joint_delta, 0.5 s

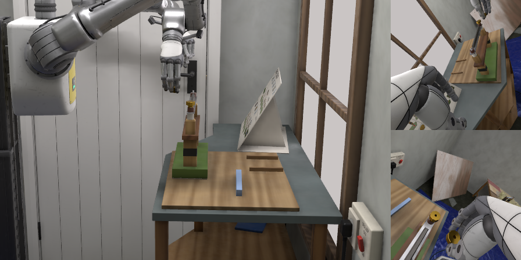R joints 119 33 -104 100 -59 101 1, 447 -53 291, 0 -2 -100, -23 -97 2, 20, tips 15 32 134, 26 68 136, 7 68 135, -11 62 131. L joints 52 100 -41 116 124 -60 -31, 525 401 305, 0 0 -100, -50 87 0, 20, tips 14 -26 134, 16 -76 135, 7 -47 80, -11 -43 71. Torso joints 717. Camera 232 -1849 609, 15 96 -25, 99 -15 1

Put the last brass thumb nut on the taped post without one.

R559373489355449485273485t501516496i498489496m500496498r500501500 L501500500500500500501501t500499500i500500500m500500500r500500500
